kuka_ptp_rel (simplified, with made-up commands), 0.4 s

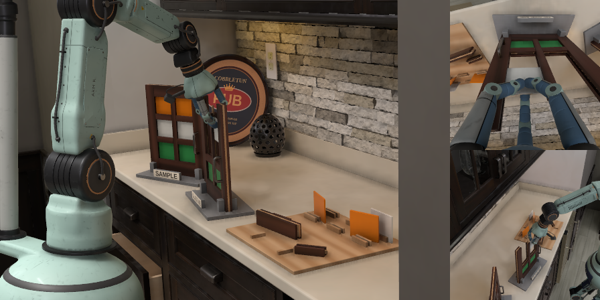R joints -7 -3 109 -15 50 -11, 454 10 246, 32 -15 -94, 86 45 22, 3, tips 0 -8 146, 7 3 147, -11 6 148. Torso joints 283. Base. Camera -1045 -1320 615, 74 64 -22, 65 -76 -5

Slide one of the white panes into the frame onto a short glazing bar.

PTP_REL {A1 -2.27, A2 1.53, A3 8.83, A4 -11.64, A5 -11.40, A6 12.73}
GRIP(0.0)
